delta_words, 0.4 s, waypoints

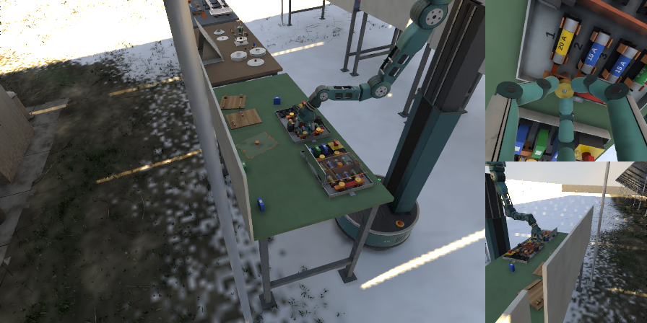R 257 989 1238, 0 100 0, 99 0 10, 18, tips 0 -19 151, 14 8 150, -15 9 151. Base. Camera 1890, -6 69 72, 100 9 0

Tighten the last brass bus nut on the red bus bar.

R left 2 up 2 near 1 tipaway 0 open 1t500498500i501501500m499500500 B500500500
